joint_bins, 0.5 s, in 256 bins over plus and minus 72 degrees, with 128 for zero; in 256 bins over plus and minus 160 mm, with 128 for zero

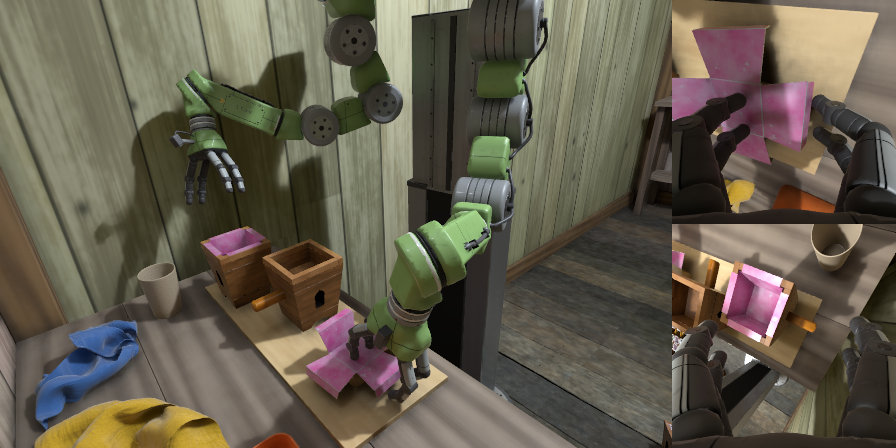R joints 32 -25 89 55 98 -158 125, 459 -307 242, 22 37 -90, 29 -91 -30, 126, tips 18 -74 147, 18 74 147, -18 74 147, -18 -74 147. L joints 17 0 29 76 145 142 24, 479 227 55, -1 -35 -94, 1 94 -35, 65, tips 19 35 147, 18 -46 147, -18 -46 147, -18 41 146. Torso joints 809. Base. Camera 850 569 542, -60 -69 -41, -73 68 -8

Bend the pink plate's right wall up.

128 129 128 128 128 128 128 255 128 128 128 128 128 128 128 128 128 128 128 128 128 128 124 128 133 121 132 132 128 128 128 128 128 128 128 128 128 128 128 128 128 128 128 128
